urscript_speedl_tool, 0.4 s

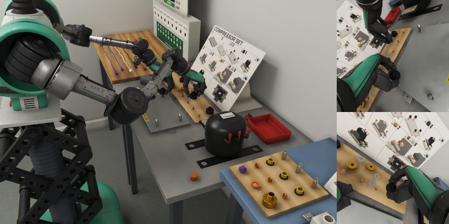R 106 611 1084, 1 100 1, 94 -1 34, 27, tips 15 25 125, 24 65 126, 6 68 125, -10 40 64, -21 39 58. L -29 635 1158, -1 100 0, -97 -1 25, 27, tips 15 -24 124, 24 -66 125, 6 -65 125, -10 -43 56, -22 -42 51. Base. Camera 1485, 0 55 84, 100 1 0

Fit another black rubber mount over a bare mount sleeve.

speedl(in_tool([-0.115, -0.196, -0.007, 0.01, 0.00, 0.18]), a=5) # right
rq_move(228) # right
set_thumb([0.002, 0.012, -0.003]) # right
set_index([-0.001, -0.008, -0.003]) # right
set_middle([0.000, -0.007, -0.001]) # right
set_ring([0.000, 0.000, -0.010]) # right
set_little([-0.001, 0.000, -0.004]) # right
speedl(in_tool([0.000, 0.000, 0.000, 0.00, 0.00, 0.00]), a=5) # left
rq_move(224) # left
set_thumb([0.000, 0.000, 0.000]) # left
set_index([0.000, 0.000, 0.000]) # left
set_middle([0.003, 0.000, 0.001]) # left
set_ring([0.000, 0.000, 0.000]) # left
set_little([0.000, 0.000, 0.000]) # left
set_base([0.000, 0.000, 0.000])
